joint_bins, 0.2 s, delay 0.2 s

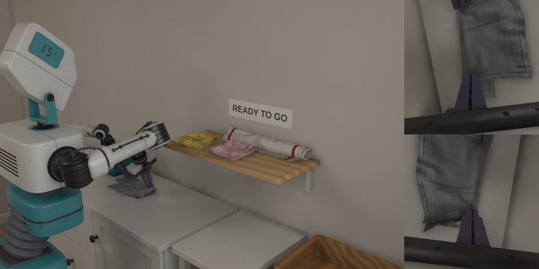R joints 100 4 -115 83 -102 54 -4, 554 62 68, 40 16 -90, 92 -2 40, 2. L joints 78 55 -87 103 -110 63 -42, 555 235 68, 39 -15 -91, -92 2 -40, 2. Torso joints 306. Base. Camera -529 -1360 839, 68 68 -29, 71 -71 -1

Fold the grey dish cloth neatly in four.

134 130 134 130 139 135 121 6 140 129 125 130 138 136 128 6 127 128 128 128
